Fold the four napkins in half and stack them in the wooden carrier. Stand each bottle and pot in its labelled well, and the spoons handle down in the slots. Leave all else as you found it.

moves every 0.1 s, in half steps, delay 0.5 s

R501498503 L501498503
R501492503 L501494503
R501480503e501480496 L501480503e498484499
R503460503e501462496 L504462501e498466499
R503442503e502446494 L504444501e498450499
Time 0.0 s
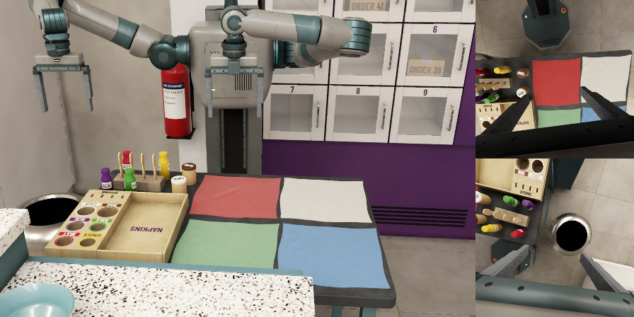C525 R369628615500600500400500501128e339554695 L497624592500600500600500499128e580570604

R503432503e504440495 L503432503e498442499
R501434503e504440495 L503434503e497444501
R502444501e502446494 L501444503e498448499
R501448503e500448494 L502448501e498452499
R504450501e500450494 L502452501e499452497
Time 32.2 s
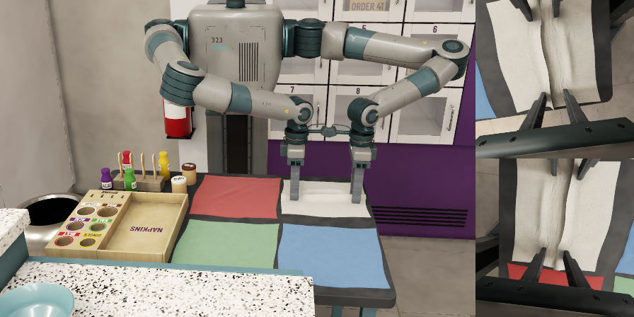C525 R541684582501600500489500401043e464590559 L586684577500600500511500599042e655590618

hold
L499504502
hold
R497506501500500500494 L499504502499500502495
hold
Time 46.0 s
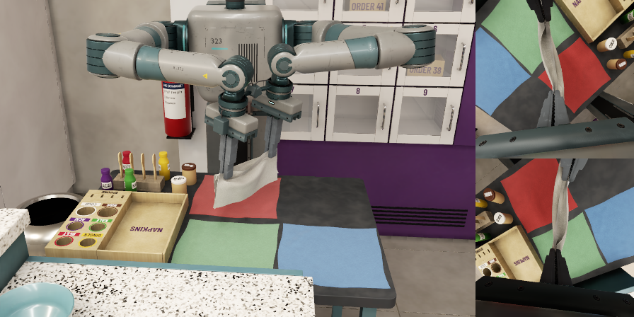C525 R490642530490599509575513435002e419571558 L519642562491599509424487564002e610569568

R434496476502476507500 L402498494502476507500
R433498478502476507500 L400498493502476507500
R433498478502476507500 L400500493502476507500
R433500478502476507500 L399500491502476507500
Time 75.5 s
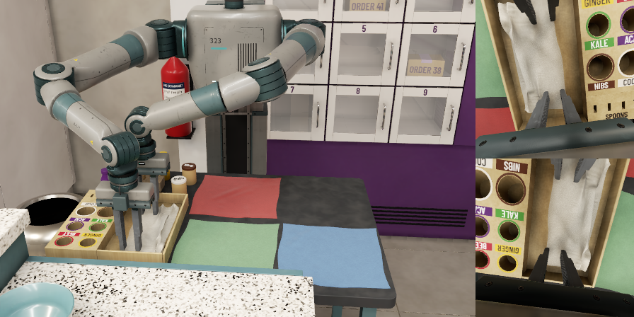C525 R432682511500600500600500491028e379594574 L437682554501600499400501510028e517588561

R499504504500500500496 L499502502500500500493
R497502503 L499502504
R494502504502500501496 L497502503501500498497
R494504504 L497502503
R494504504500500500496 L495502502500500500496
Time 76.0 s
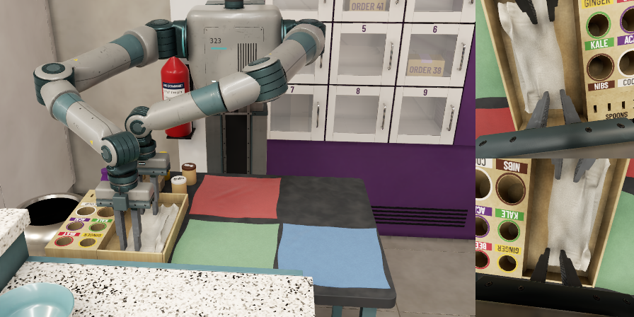C525 R432682511500600500600500491024e379594574 L436682554500600499400500510024e517588561

R492502503
R492504503499502502494 L495502502500500500494
R490504505501502503494 L492502503500500500494
R488504504501500503495 L490502503500500500495
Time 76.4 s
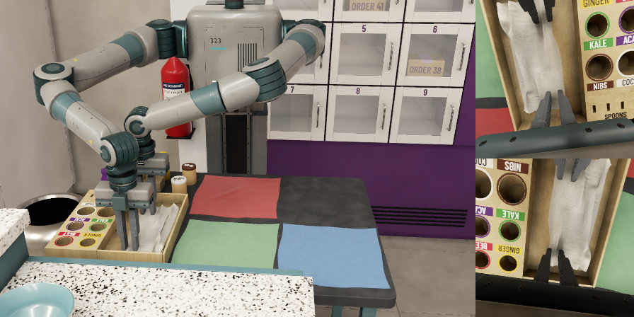C525 R432682511500600500600500491017e378594574 L436682554501600500400501510017e517588561

L490502503
R492504503500500500500
hold
hold
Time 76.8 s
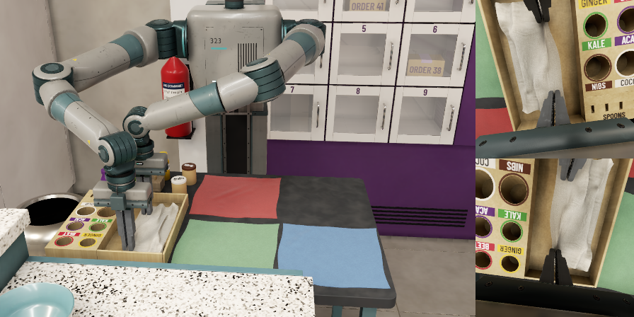C525 R431682511500600500600500490004e377594574 L435682554501600500400501510003e516589562

hold
L499494502
L499488502501498503500
L499480502
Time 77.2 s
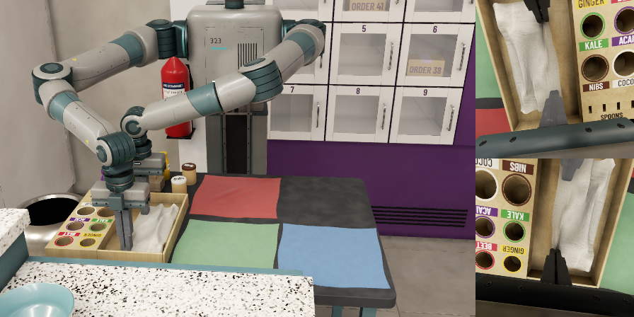C525 R429682511500600500600500491002e377594575 L434682555501600500400501510000e514589562

L502474501499498502514
L506476502
L510480502500500500528
L514488501
L519496501
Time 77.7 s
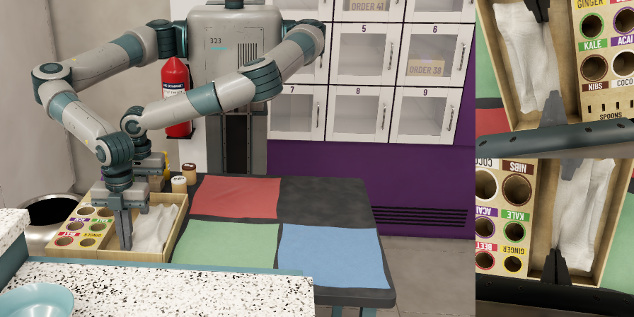C525 R429682511500600500600500490002e377594575 L433682555501600500400501510000e514589562

L517508500
L511516500
L506520500
L502518501
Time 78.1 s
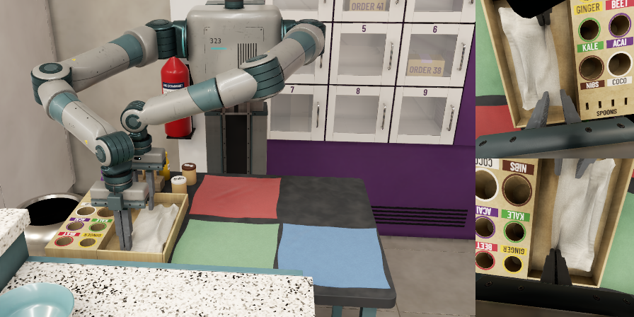C525 R429682511500600500600500490002e377594575 L434678555500600500400500509030e515586562

L501512503
hold
hold
hold
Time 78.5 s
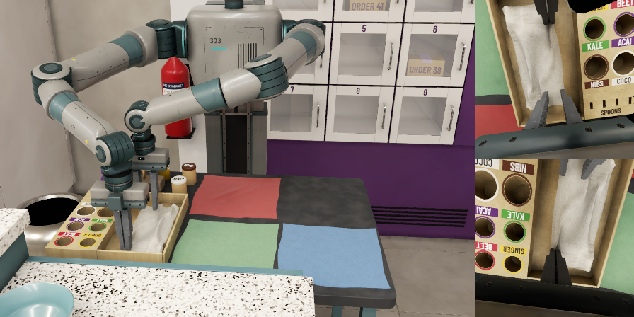C525 R429682511500600500600500490002e377594575 L436679554500600500400500509030e518586561

hold
L502502501
L502504501
L502506501
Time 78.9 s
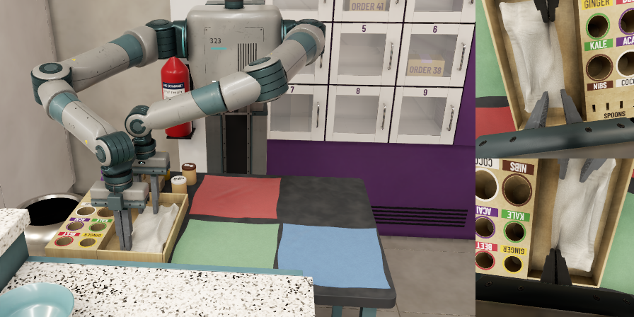C525 R429682511500600500600500490002e377594575 L436682554500600500400500509030e517588561

L501506503
L501508503
hold
L502506501
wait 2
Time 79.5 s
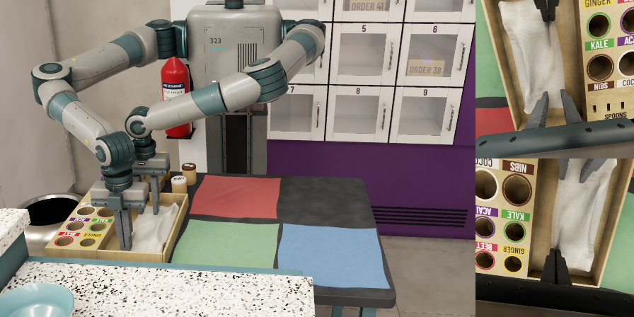C525 R429682511500600500600500490002e377594575 L436682554500600500400500509030e517589561

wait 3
L501504503499500502500
hold
hold
L501506503500500500495
L499506502
L497504503500500500495
L495504502
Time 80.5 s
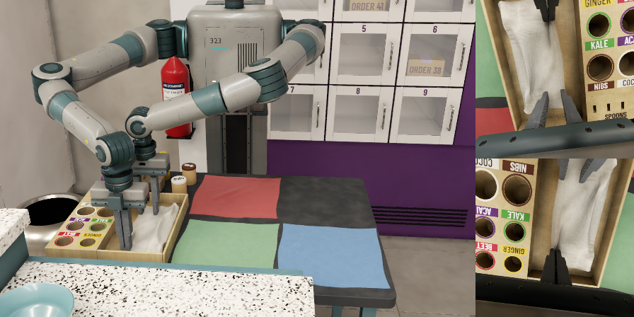C525 R429682511500600500600500490002e377594575 L436682554500600500400500509030e517589561

L495504502499500502496
L493506502
L495506502499500502496
L492504503
